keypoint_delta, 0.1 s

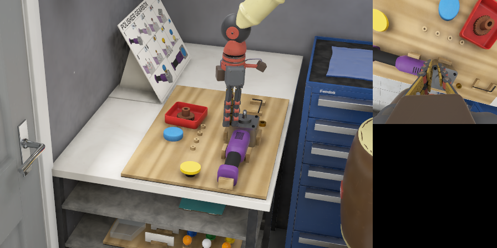R 148 848 1605, 0 100 0, -12 0 99, 14. Base. Camera 943, 1 48 88, 100 -2 0

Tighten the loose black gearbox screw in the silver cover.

R502501496516499507483499494 B500500500
